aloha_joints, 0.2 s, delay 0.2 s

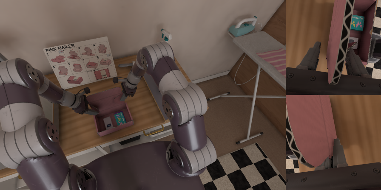R joints -8 40 29 80 48 40 53, 497 -21 963, -6 48 -88, 100 8 -2, 7. L joints 10 43 14 104 57 35 33, 472 147 963, 4 -48 -88, -100 -9 0, 56. Torso joints 811. Base. Camera 43 -19 1677, 52 -15 -84, -27 -96 1
[0.171, 0.750, 0.243, 1.806, 0.996, 0.613, 0.575, 0.59, -0.143, 0.698, 0.505, 1.403, 0.846, 0.693, 0.923, 0.08, 0.811, 0.000, 0.000, 0.000]

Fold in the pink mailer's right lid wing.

[0.221, 0.681, 0.194, 1.841, 0.865, 0.664, 0.674, 0.59, -0.144, 0.697, 0.506, 1.404, 0.848, 0.690, 0.923, 0.00, 0.811, 0.000, 0.000, 0.000]
